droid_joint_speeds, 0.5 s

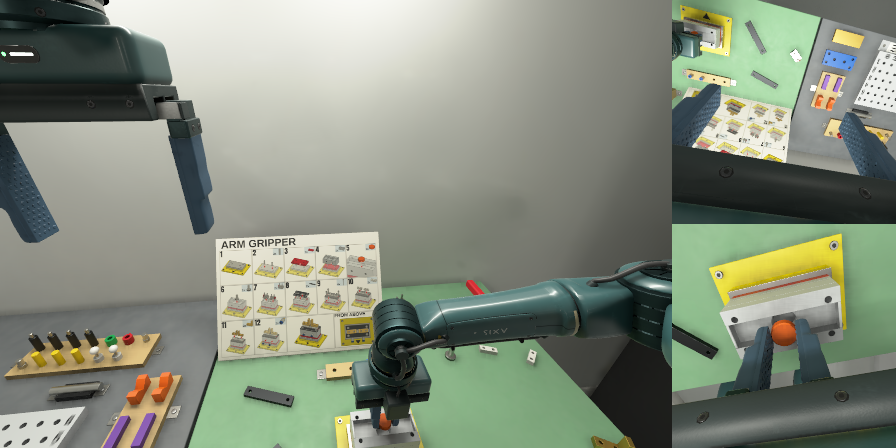R joints 84 38 -104 117 -102 77 81, 369 -120 106, 0 0 -100, 0 -100 0, 22. L joints 127 36 -76 101 -50 115 -102, 325 137 511, 0 0 -100, 0 100 0, 110. Torso joints 491. Base. Head -6 26. Camera 120 -10 599, 89 -10 -44, -11 -99 0

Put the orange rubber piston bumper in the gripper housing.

[-0.05, -0.01, -0.03, -0.02, -0.07, -0.04, 0.01, 1.00, 0.00, 0.00, 0.00, 0.00, 0.00, 0.00, 0.00, 0.00, 0.000, 0.000, 0.000, 0.000, 0.00, 0.00]
